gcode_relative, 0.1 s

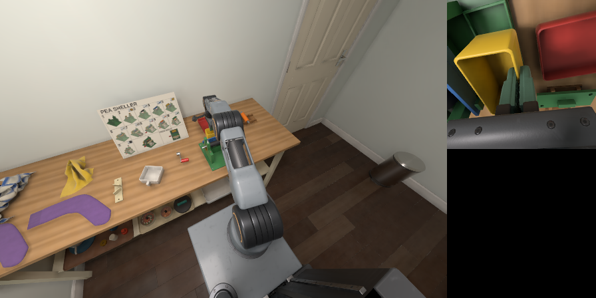R 664 -132 102, 0 -1 -100, 100 -6 0, 2. Base. Camera 8 132 756, 56 -29 -78, -46 -89 0

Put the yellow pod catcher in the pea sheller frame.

G91 G1 X-2.7 Y5.2 Z-4.4 A0.0 B0.0 C0.0 S0.0
